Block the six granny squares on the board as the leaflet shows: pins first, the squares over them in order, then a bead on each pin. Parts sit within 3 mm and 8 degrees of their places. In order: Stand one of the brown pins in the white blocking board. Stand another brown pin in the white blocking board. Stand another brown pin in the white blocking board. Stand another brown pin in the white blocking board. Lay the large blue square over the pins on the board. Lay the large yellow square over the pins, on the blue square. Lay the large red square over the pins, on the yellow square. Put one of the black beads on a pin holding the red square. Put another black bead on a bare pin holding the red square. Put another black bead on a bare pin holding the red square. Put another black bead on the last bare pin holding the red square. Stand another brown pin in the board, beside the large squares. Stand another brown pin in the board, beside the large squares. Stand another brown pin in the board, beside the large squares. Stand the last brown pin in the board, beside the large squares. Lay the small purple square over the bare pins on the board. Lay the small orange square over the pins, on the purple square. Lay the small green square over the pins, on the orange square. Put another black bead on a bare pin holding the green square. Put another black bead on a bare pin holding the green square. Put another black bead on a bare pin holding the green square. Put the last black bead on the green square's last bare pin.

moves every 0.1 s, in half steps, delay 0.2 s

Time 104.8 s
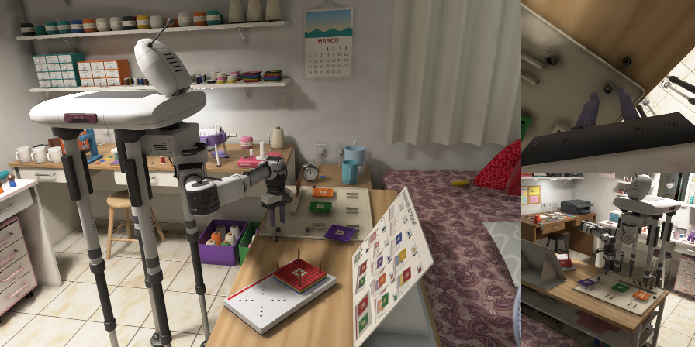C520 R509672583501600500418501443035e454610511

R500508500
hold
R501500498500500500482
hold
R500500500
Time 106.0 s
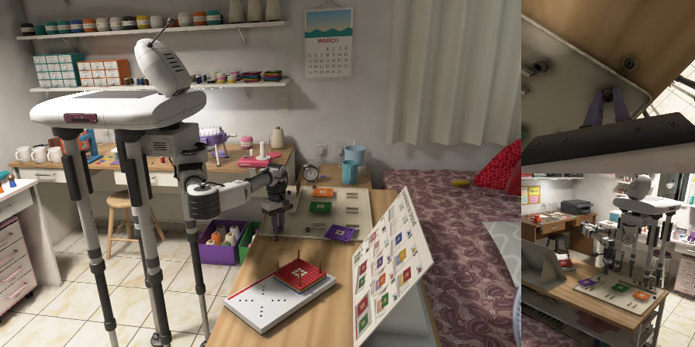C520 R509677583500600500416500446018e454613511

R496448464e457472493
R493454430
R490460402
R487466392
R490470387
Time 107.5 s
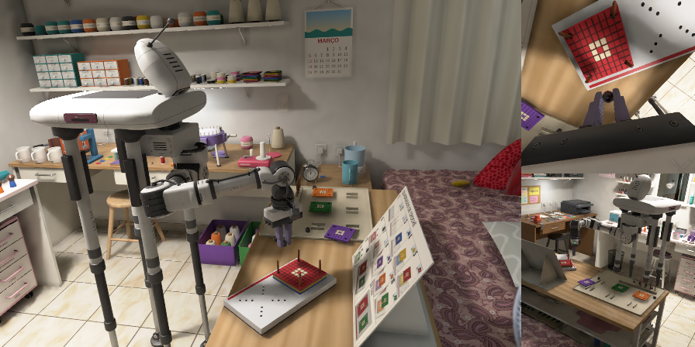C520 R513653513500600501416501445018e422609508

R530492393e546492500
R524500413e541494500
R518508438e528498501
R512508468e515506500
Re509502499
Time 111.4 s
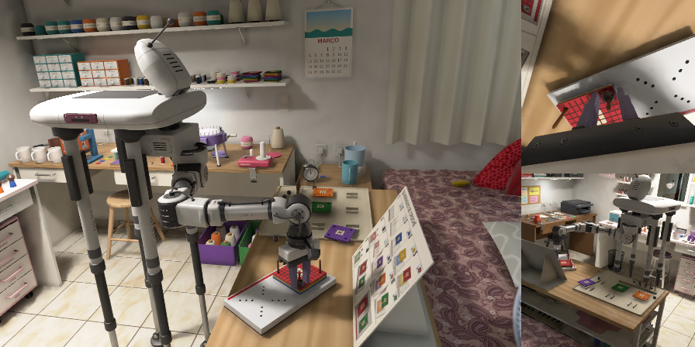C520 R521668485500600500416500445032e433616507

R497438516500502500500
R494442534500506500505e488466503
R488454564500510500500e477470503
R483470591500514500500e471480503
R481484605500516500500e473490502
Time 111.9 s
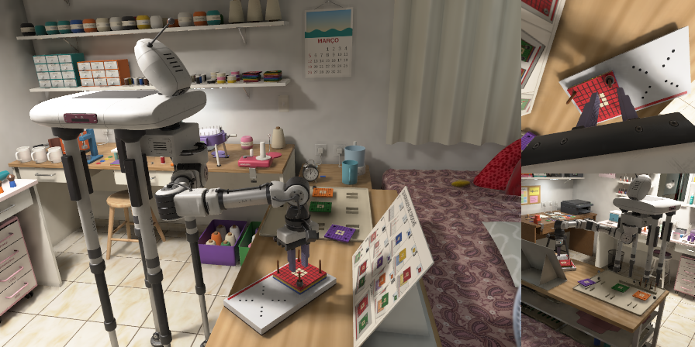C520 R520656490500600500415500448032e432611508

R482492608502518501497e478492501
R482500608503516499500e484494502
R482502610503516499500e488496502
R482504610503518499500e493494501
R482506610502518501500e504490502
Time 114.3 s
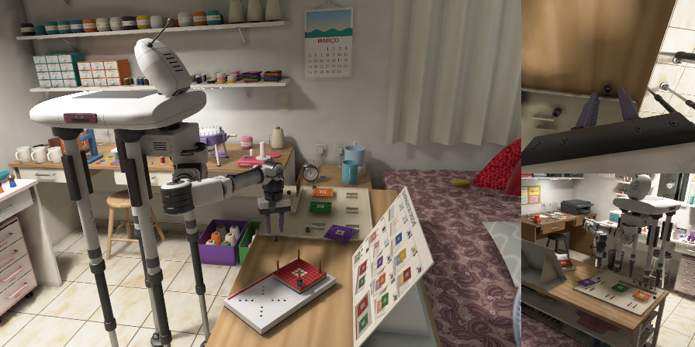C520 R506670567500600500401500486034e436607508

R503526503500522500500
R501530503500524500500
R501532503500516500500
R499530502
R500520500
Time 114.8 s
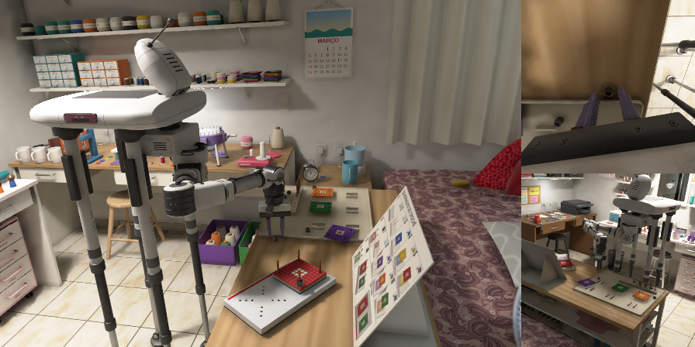C520 R507675568500600500400500501034e438609508

hold
R500500500
R500498500500500500482
hold
hold
hold
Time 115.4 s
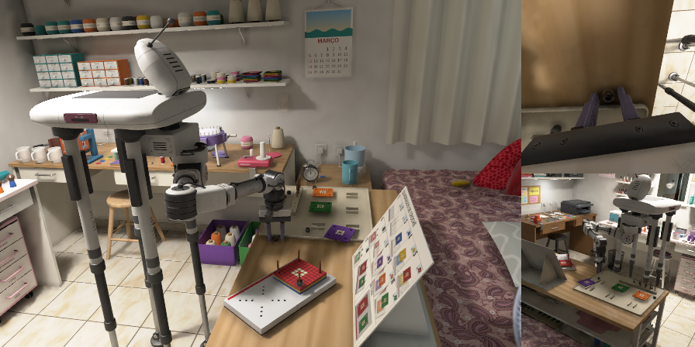C520 R507679568500600500400500503034e438611508

hold
hold
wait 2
R500482500
R500462496
R499450471e471472501
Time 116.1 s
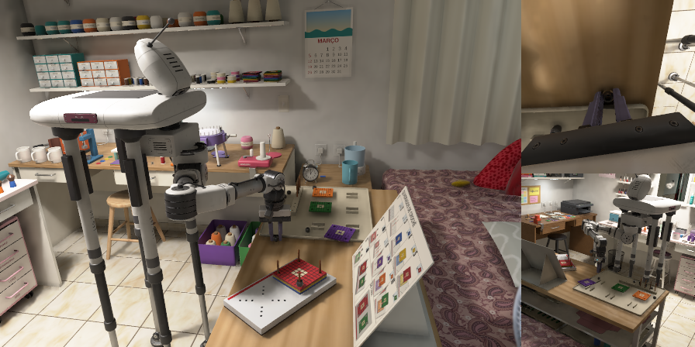C520 R507679568500600500400500503019e438611508

R499452441
R499456417
R497460405
R497462399497502501500
R498464397e452486506
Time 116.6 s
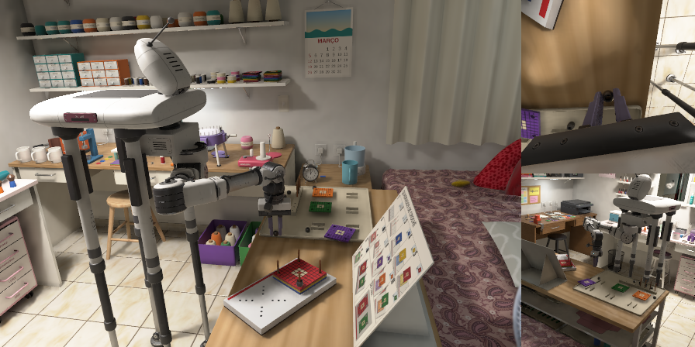C520 R506667557500600501400500503019e429607508

R498466397e465488507
R498468397e472494505
R498470397e479496504
R498470397e483494504
R498472397e492492503
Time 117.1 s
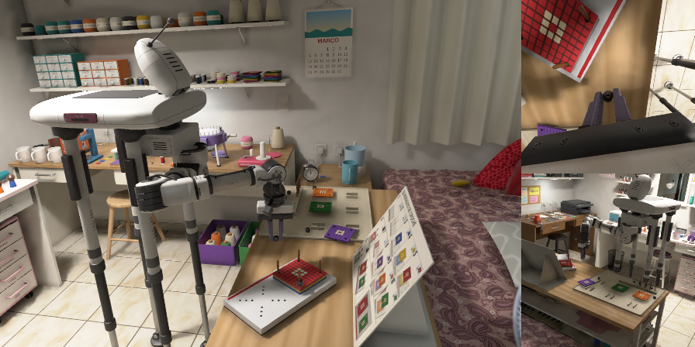C520 R506658530500600500400500504019e418605509

R499478402
R497490420
R498500443
R500504470
hold
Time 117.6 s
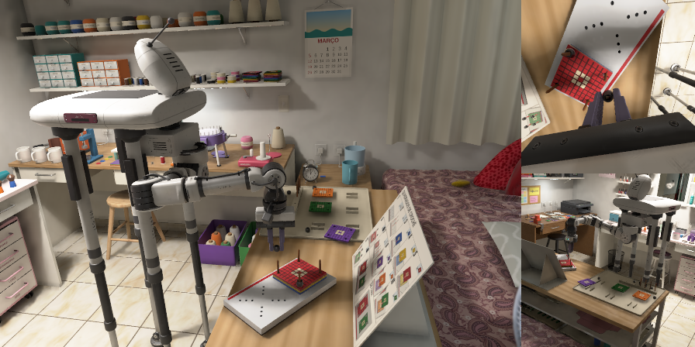C520 R506652505500600500400500504019e416604510

hold
hold
hold
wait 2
R500512504
R501524507
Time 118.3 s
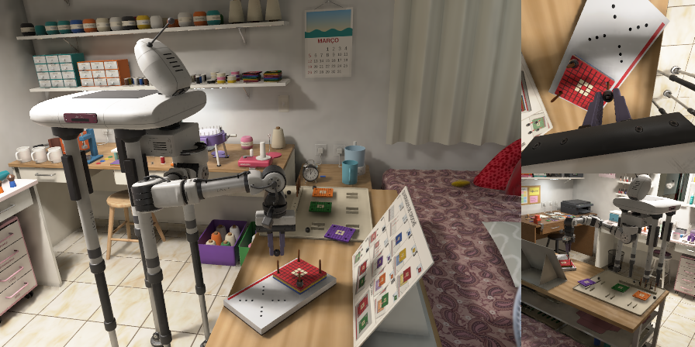C520 R506652501500600500400500504019e416605510

R502526505
R503522503
R501524503e498506499
R500530500e498508499
R498536499e496516498
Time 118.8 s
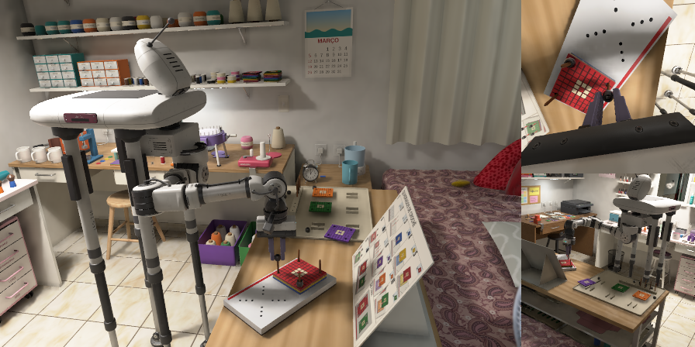C520 R506658502500600500400500504019e416608509

R498540499e499522497
R500534500e501516498
R500524500
R500514500
hold
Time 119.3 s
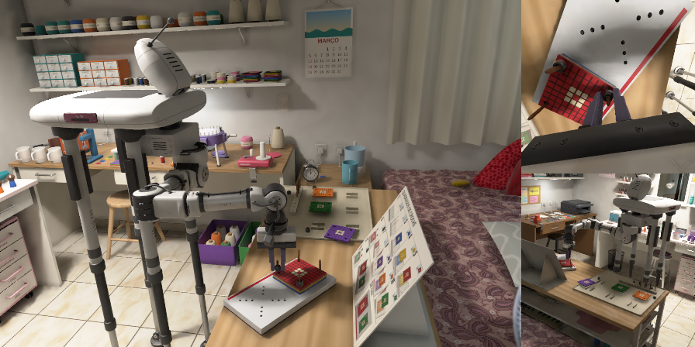C520 R506667502500600500400500504019e415611509

hold
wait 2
R500500500500500500515
R500500500500500500513
hold
hold
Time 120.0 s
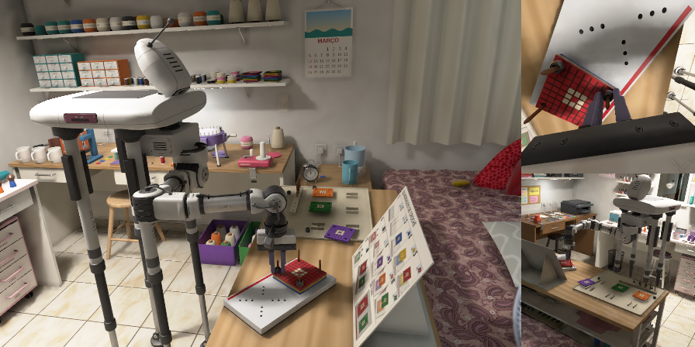C520 R506668502500600500400500504019e415612509

hold
hold
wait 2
R500474500
R500450504500500500505
R503446528
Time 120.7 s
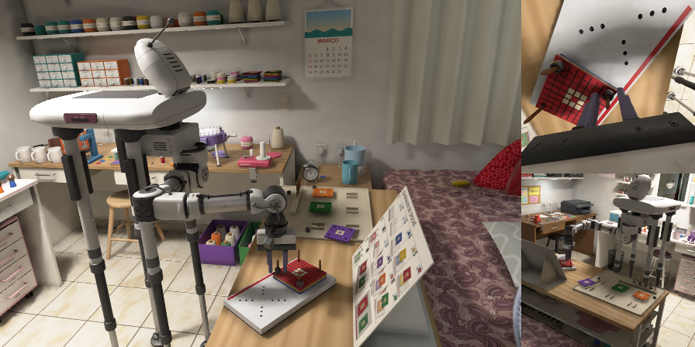C520 R506668502500600500400500504032e415612509

R507458555e507470503
R511478585e510476502
R512496605500500500497e520486500
R514508615e523494497
R517510618e536494496
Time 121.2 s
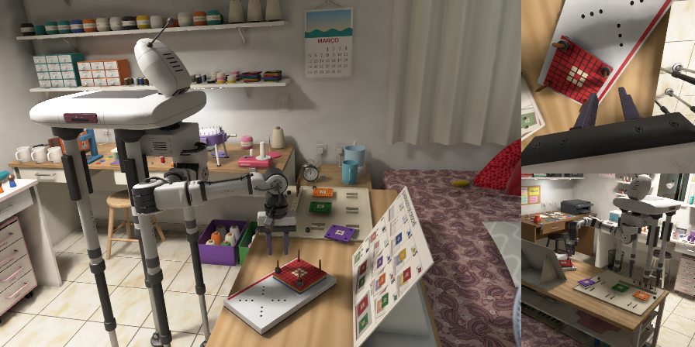C520 R507657513500600499400500504037e416606509

R522512616502500501507e552494496
R530512613e567496496
R541512609e582492500
R551512604503500499500e595492506
R560514599
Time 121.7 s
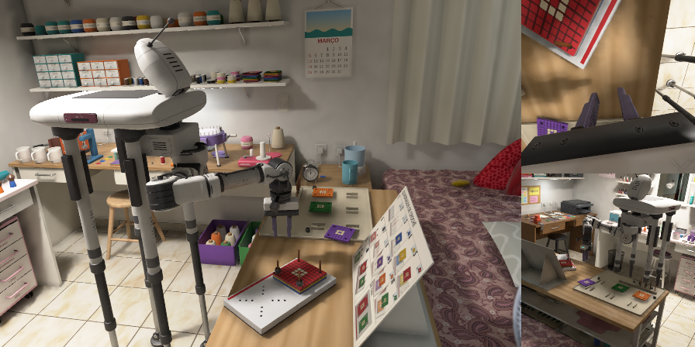C520 R512660543500600499400500504034e428604509

R567514594
R572516592
R570520586e608502533
R555526569e584502532
R537526546
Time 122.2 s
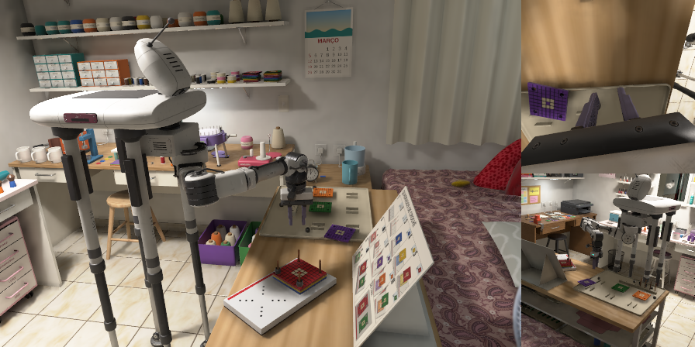C520 R528663569500600500400500504034e457604513

R519518521
hold
R500500500
hold
hold
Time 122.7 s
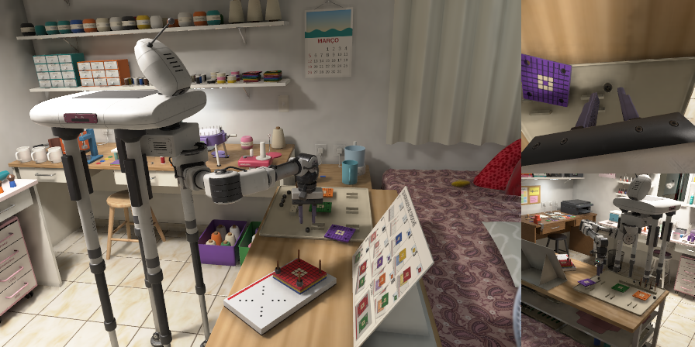C520 R537669580500600500400500504034e470605518

hold
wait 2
R500520496
R501538492
R501544494
R501538498
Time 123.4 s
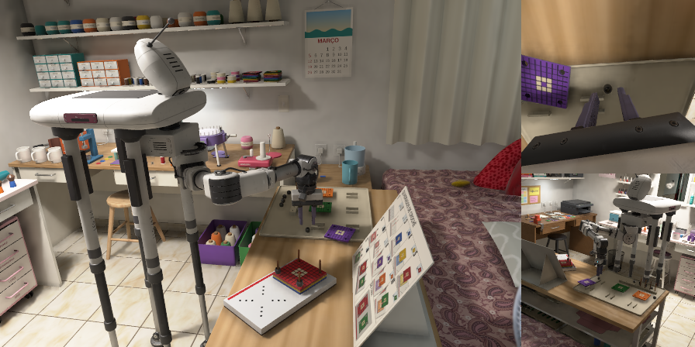C520 R536671579500600500400500504034e470606518

R500522500
hold
hold
R500500500500500500482
hold
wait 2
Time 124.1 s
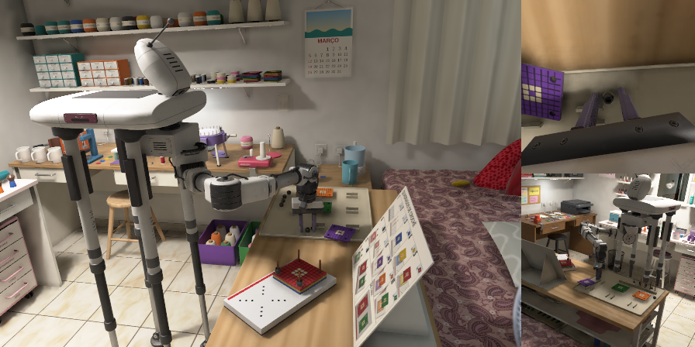C520 R537677579500600500400500504034e470610517

hold
hold
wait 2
R500480500
R501460494
R499452467e478472495
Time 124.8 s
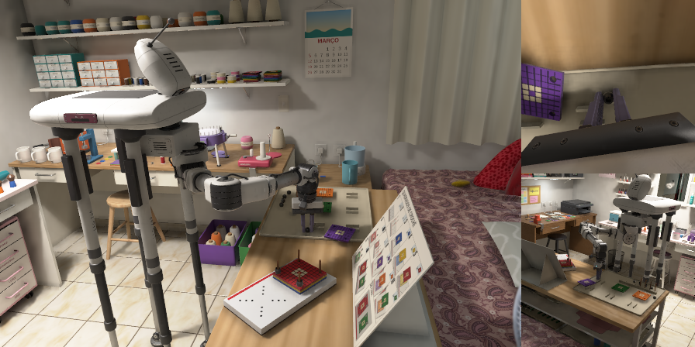C520 R537677579500600500400500504018e470610517

R499456436e460474487
R498460412e447482482
R499464400
R499468395
R499472395
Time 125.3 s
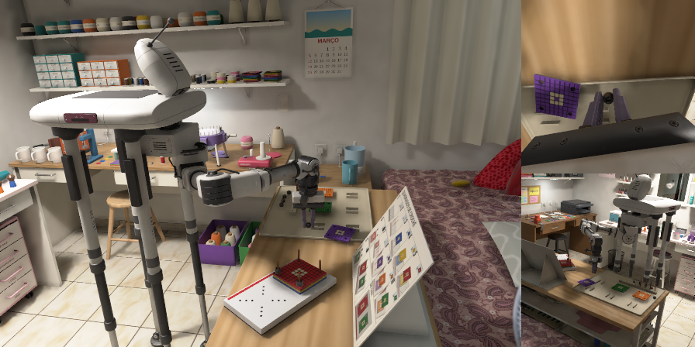C520 R537667567500600500400500504018e462605514

R499472395e460490492
R500474393497500501500
R500474393
R500474393
R500474393e484494497
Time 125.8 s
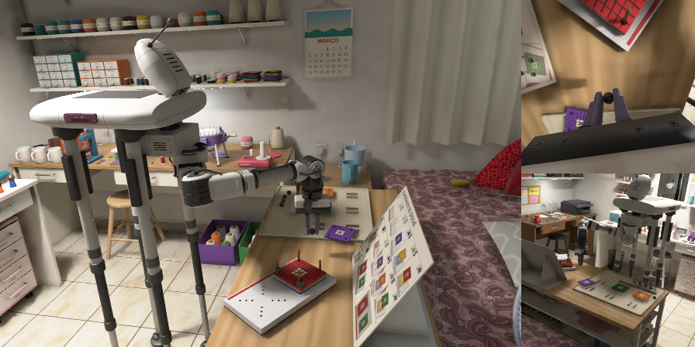C520 R537659539500600500400500504018e450603511

R499476395e489490500
R497480394e494494499
R498484397e500500500
R499494417e506500501
R499504441
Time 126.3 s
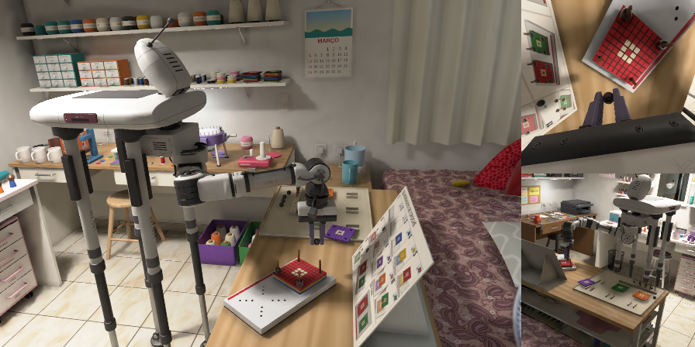C520 R537652511500600500400500504018e446603510

R500504470
hold
hold
hold
hold
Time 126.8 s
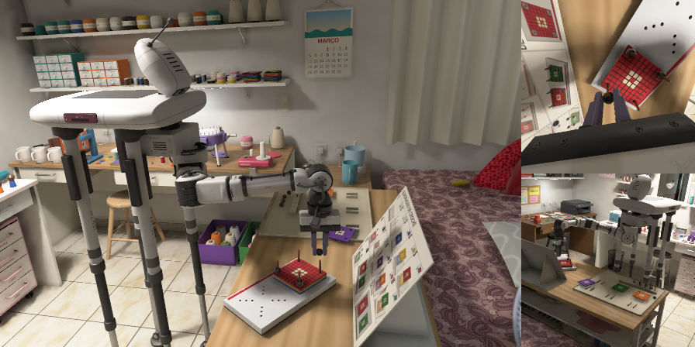C520 R537652498500600500400500504018e447603510

hold
hold
R503514503
R504526506
R503530508
R502524505
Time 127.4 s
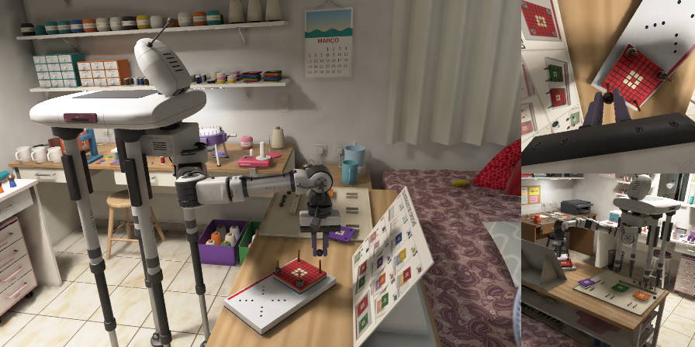C520 R537654498500600500400500504018e447604510

R499524502
R500530500
R500538500
R500540500e499516497
R500536500e496512498
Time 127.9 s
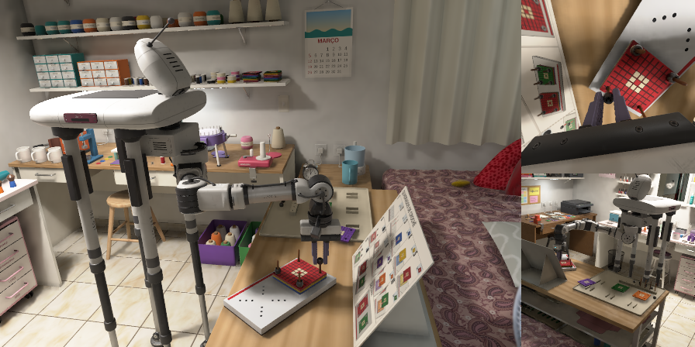C520 R537661499500600500400500504018e447608510

R500526500e498506499
R500514500e498506499
hold
hold
hold
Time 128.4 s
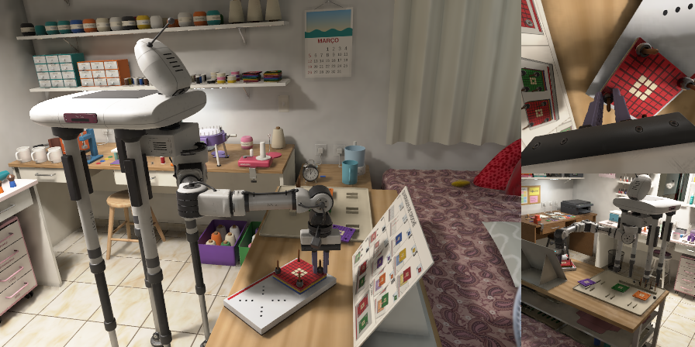C520 R537668499500600500400500504018e447611509

R500500500500500500514
hold
hold
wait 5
R500476500
R499452502
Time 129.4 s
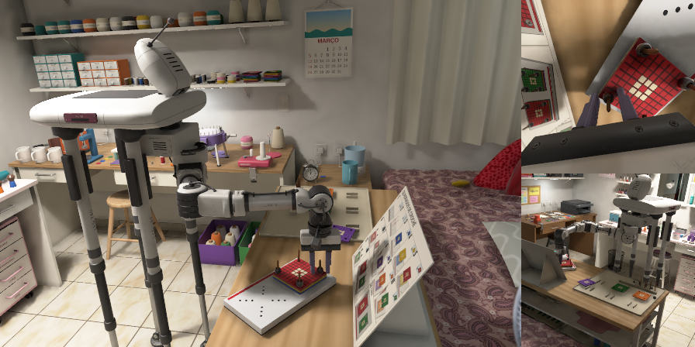C520 R537668499500600500400500504032e447611509

R499446523500496500500
R498458551500492500505
R496476581500488500500e495480502
R496492601500486500500e495484502
R496502611502484501496e506492502
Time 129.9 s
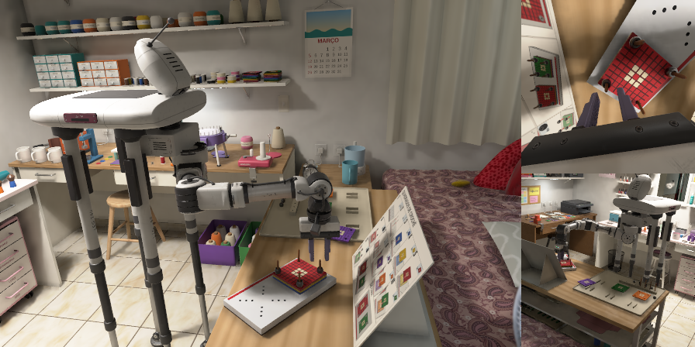C520 R537659504500600500400500501032e446607510

R495504613502484501500e510496502
R495504613502484501500e518498503
R495506613500482500500e522498505
R494508615502482501500e525496507
R493508614502484501500
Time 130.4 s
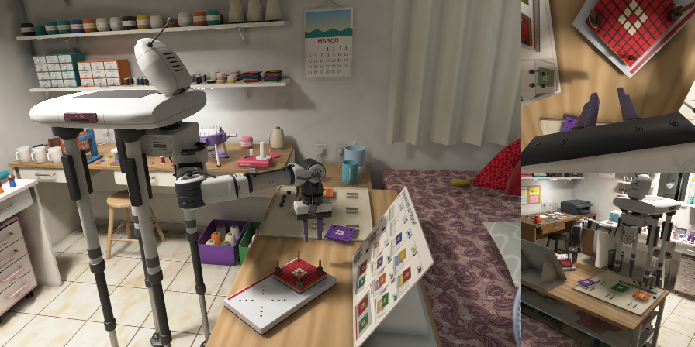C520 R535658533500600500401500487034e447604510

R491506613502484501500
R489506613502484501500
R487508612502484501500e548492516
R485508611500484500500
R482506610500484500500
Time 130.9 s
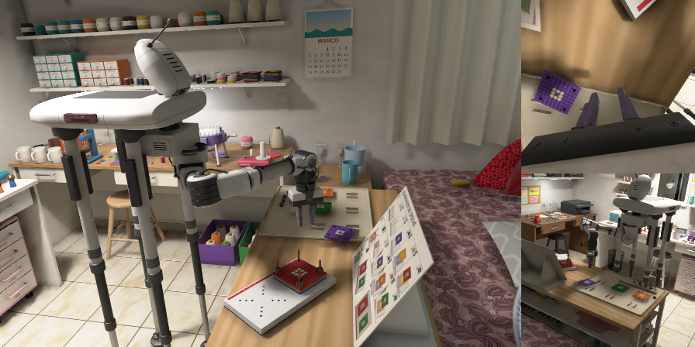C520 R533660563500600500404500472034e457604513

R479506611502484501500
R477506610503484499500e562494533
R476506612503484499500
R473506610502484501500
R471508609500486500500
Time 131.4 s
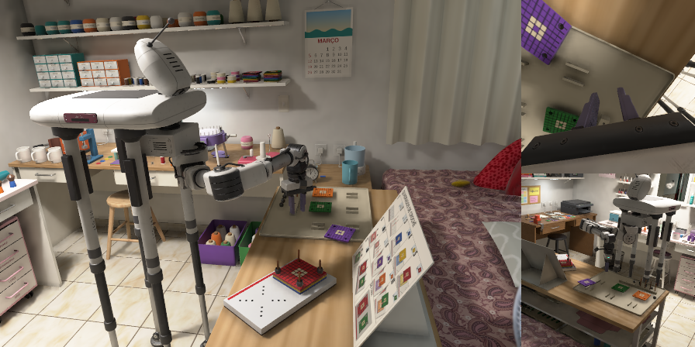C520 R528662592500600500409500458034e472602520

R472510607500486500500e573494557
R471510609502484501500e572490566
R472512607502484501500
R471514603502486501500
R478518582502490501500
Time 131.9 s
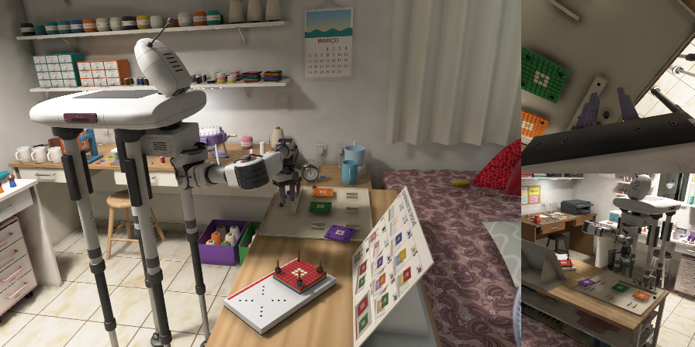C520 R520664621500600500416500446034e492600534

R485522556501492498500
R492516529501496498500
hold
hold
hold
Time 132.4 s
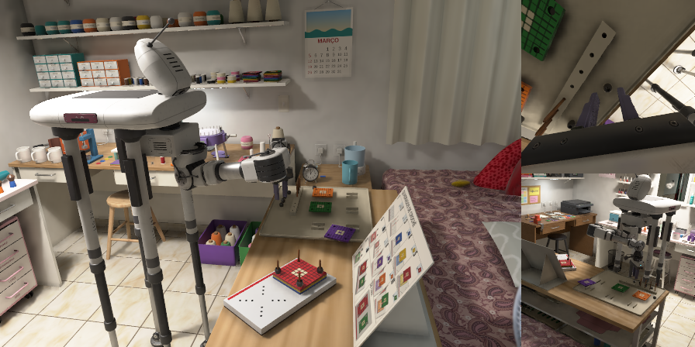C520 R514668639500600500421500439034e504602549

hold
hold
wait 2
R501520498
R503538499
R503544499e506514507
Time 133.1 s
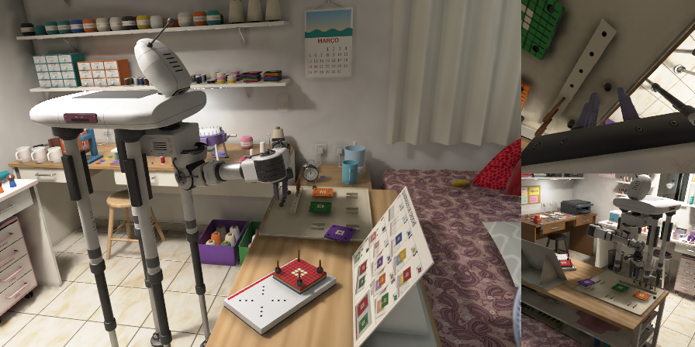C520 R514669639500600501421501439034e504602549

R503536499
R500520500498500499500
hold
R500500500
R501500498500500500482
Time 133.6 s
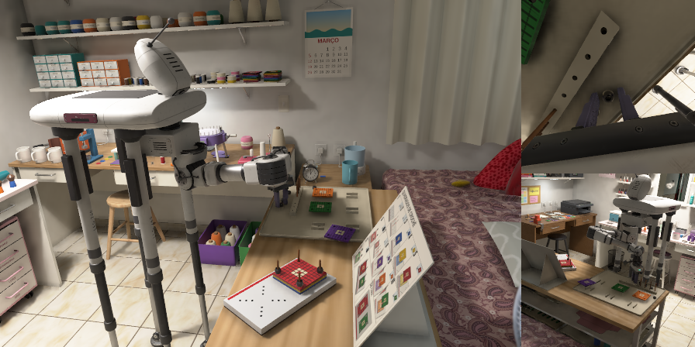C520 R515677639500600500421500439034e505605550

hold
R500500500
hold
hold
hold
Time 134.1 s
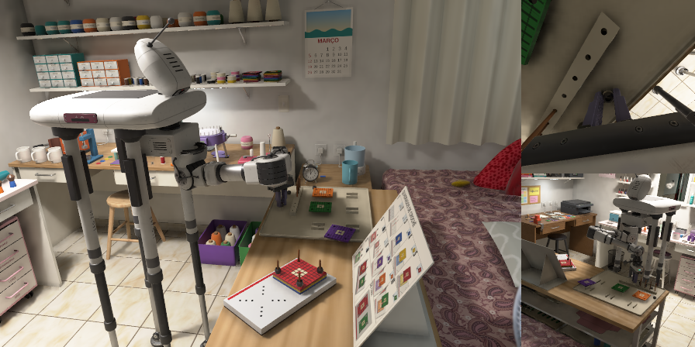C520 R515677639500600500421500439019e505605550

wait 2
R500480500
R499460491
R502454460
R504462425
R507470401
R505474391499500502500e415492414
